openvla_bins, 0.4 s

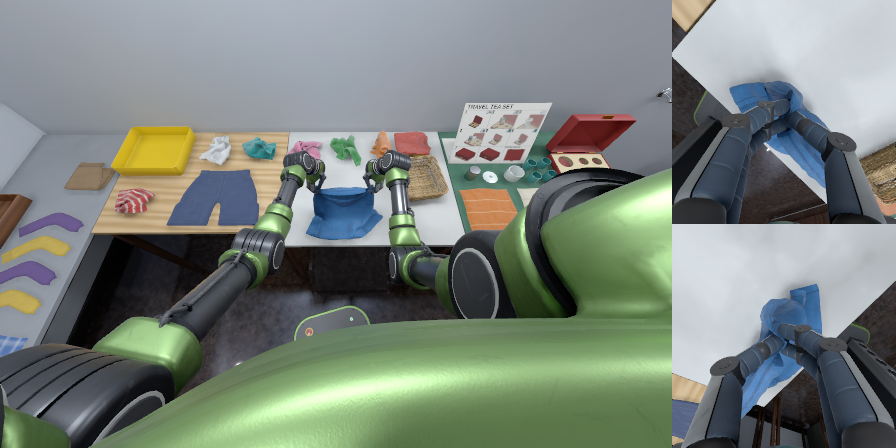R 152 -152 983, 0 44 90, 64 69 -33, 0, tips 0 -9 145, 12 2 146, -12 2 146. L -80 -151 981, 0 43 90, 64 -69 33, 0, tips 0 9 145, 12 -1 146, -12 -2 146. Base. Camera 1790, 0 -44 -90

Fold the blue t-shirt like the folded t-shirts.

128 130 102 126 127 127 0 128 128 128 128 128 128 128 128 128 128 130 102 126 129 130 0 128 128 128 128 128 128 128 128 128 128 128 128
